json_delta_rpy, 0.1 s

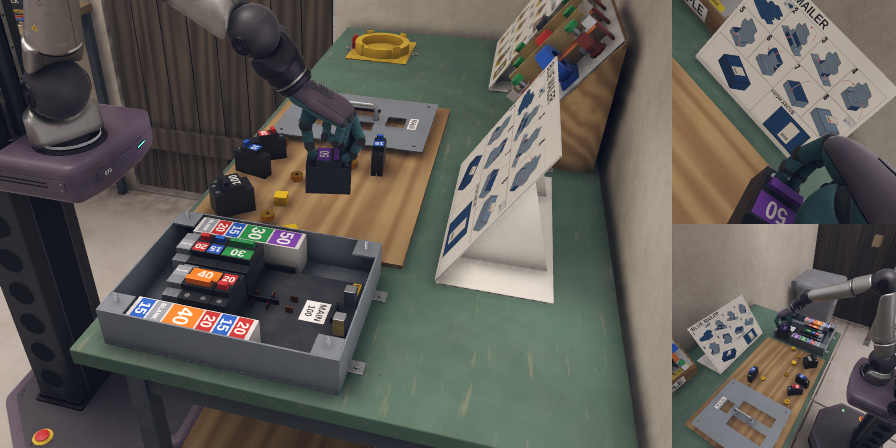R 593 -27 183, -2 1 -100, 97 26 -1, 36, tips 15 20 124, 23 71 126, 6 71 125, -10 42 56, -22 42 51. Base. Camera 844 -919 672, -21 80 -56, 96 26 1

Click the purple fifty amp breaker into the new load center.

{"arm": {"position": {"x": -3.3, "y": -20.7, "z": -0.7}, "rotation": {"roll": 0.2, "pitch": -0.2, "yaw": 8.4}, "grip": 0.23}}
